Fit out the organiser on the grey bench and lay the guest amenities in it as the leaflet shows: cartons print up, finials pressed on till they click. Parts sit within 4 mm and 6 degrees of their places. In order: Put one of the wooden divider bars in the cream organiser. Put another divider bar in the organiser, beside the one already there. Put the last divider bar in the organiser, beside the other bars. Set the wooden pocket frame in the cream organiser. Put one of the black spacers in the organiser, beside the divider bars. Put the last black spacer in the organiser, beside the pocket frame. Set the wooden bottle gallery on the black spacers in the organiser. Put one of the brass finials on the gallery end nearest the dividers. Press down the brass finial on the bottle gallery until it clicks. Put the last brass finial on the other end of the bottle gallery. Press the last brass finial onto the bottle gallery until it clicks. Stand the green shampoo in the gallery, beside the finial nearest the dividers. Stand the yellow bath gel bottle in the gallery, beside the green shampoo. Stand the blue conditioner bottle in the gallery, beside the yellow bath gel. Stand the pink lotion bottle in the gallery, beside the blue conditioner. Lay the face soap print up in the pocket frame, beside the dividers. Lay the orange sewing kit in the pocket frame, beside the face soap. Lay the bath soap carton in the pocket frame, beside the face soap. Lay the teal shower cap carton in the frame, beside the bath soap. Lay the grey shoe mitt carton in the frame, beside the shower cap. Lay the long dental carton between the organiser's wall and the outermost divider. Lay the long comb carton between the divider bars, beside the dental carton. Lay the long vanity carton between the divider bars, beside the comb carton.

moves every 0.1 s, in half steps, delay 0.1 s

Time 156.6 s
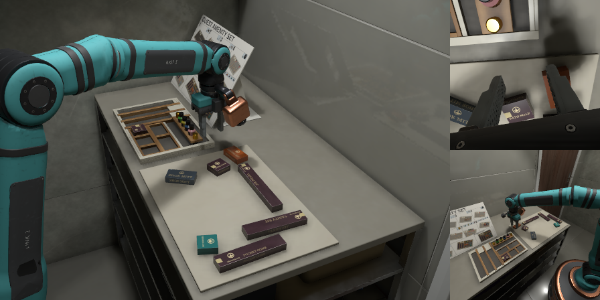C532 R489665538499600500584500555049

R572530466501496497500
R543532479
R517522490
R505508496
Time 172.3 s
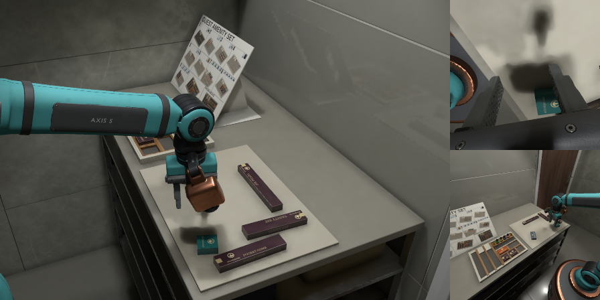C532 R481666452499600501599501514055

R538522418497508499500
R524524446
R511518475
hold
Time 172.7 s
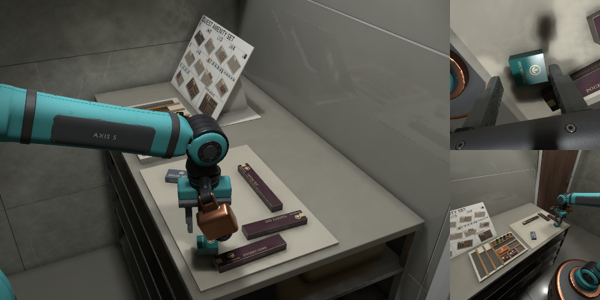C532 R488670436499600501600501509055

hold
R499498498
hold
R499502498
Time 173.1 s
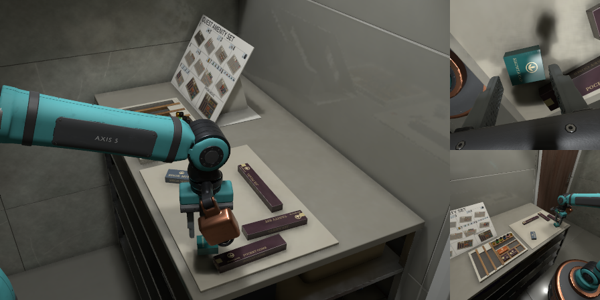C532 R488671435500600500600500509055

R498514501
R498526501
R498534501
R500534500
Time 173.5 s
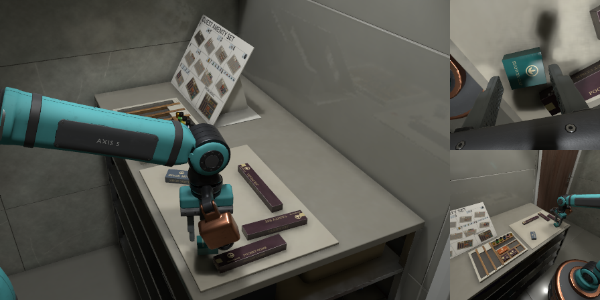C532 R488674435500600500600500509055

R500524500
R497514499502500499496
hold
hold
